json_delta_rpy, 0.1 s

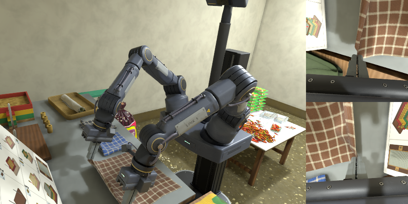R 658 -6 850, 37 1 -93, 93 0 37, 2. L 657 271 850, 37 0 -93, -93 0 -37, 2. Base. Camera 904 676 1390, -57 -72 -39, -80 59 7

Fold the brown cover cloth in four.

{"right": {"grip": 0.00}, "left": {"grip": 0.00}}
